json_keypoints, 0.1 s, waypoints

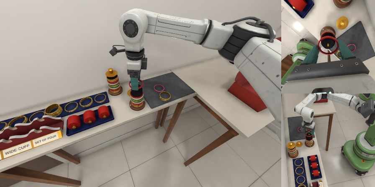R 803 -81 1065, 1 -1 -100, 70 -72 1, 67. Base. Camera 504 143 1372, 53 -45 -72, -64 -77 0
{"arm": {"points": [802.6, -80.3, 1185.3, 773.1, -49.7, 1064.9, 833.6, -112.2, 1065.7]}, "base": [0.0, 0.0, 0.000]}

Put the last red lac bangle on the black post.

{"arm": {"points": [802.5, -81.5, 1133.9, 773.9, -51.4, 1013.8, 831.8, -111.1, 1013.9]}, "base": [0.0, 0.2, 0.000]}
